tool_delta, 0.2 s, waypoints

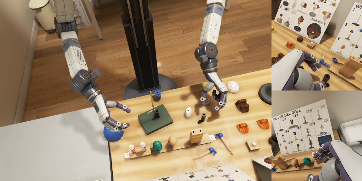R -145 706 352, 81 58 -8, -9 0 -100, 45, tips 15 17 124, 21 77 126, 4 77 125, -12 78 122, -27 80 109. L 188 785 421, -44 65 -61, -82 -3 57, 34, tips 15 -22 124, 24 -71 125, 6 -71 125, -10 -40 66, -21 -39 59. Base. Camera 861, -13 82 55, 99 15 0

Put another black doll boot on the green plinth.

R480477506500500500501t501500500i500500500m500500500r500500500l500500500 L504508499515499487501t500500500i500500500m500501500r500500500l500500500
